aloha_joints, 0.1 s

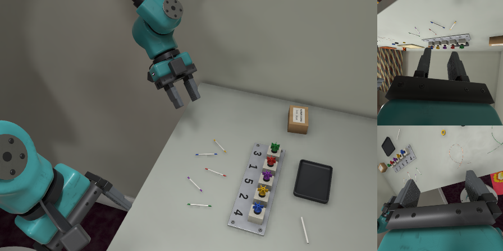R joints 5 13 131 -83 13 -70, 569 -319 230, 52 2 -85, -56 -74 -37, 94. L joints -3 44 91 46 26 78, 710 122 110, 41 -61 -68, 86 50 7, 36. Camera 686 -649 735, 3 73 -68, 100 -4 0
[-0.057, 0.774, 1.581, 0.802, 0.449, 1.368, 0.38, 0.080, 0.229, 2.292, -1.451, 0.230, -1.216, 1.00]

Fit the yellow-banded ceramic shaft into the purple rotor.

[-0.031, 0.901, 1.422, 0.922, 0.535, 1.283, 0.38, 0.081, 0.229, 2.291, -1.449, 0.228, -1.218, 1.00]
